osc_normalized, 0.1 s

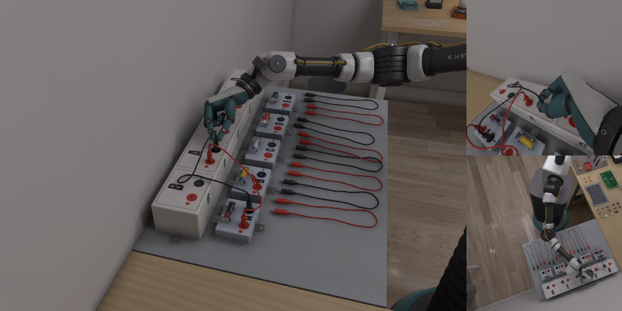R 553 -610 943, 51 55 -66, 77 -63 8, 0, tips 18 38 124, 17 54 126, 6 44 67, -10 40 60, -21 39 54. Base. Camera 981 147 1576, -42 -66 -63, -84 54 -2

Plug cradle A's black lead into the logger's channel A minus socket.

[0.005, -0.002, -0.004, 0.000, 0.000, 0.000, 1.00, 0.000, 0.000, 0.000, 0.000, 0.000, 0.000, 0.000, 0.000, -0.011, 0.000, 0.005, -0.015, -0.002, 0.006, -0.007, 0.000, 0.000, 0.000]
